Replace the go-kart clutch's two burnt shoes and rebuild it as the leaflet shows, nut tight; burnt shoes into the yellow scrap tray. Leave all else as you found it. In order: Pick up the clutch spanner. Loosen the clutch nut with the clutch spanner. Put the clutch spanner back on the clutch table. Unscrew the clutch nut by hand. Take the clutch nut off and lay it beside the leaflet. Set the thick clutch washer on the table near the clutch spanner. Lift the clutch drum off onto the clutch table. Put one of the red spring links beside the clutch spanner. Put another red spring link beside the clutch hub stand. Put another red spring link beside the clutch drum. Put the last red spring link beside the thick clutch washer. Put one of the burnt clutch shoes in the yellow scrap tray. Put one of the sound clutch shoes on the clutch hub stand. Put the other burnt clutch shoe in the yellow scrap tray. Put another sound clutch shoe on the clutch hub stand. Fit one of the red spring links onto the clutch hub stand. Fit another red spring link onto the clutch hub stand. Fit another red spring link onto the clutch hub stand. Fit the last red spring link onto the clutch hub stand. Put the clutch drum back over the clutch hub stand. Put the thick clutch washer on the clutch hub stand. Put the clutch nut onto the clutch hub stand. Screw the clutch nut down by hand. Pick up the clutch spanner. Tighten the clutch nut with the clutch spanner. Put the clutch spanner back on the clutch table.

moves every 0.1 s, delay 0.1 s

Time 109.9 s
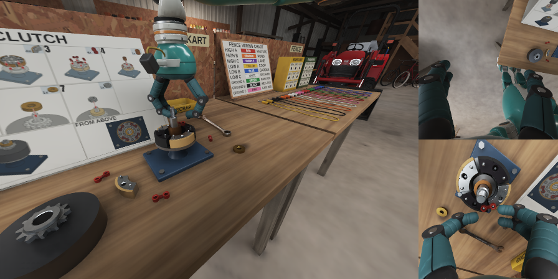C530 R483530330500600500405500530030t500476629i512522631m488523631e557465339 L379445223500600501570499571126t500575645i512426647m488426647e404422161 E454530

hold
R500501500
R500504501
R500507501499501499500
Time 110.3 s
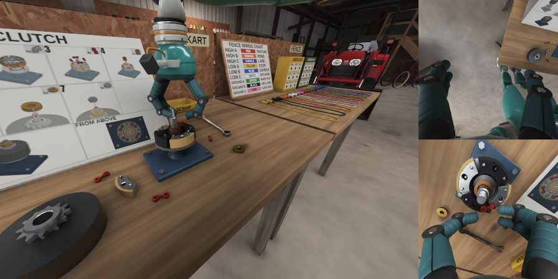C530 R483531330500600501405500530030t500476629i512522631m488523631e557466339 L379445223500600501570499571126t500575645i512426647m488426647e404422161 E454530

R500509500
R500508500
R500505500
hold
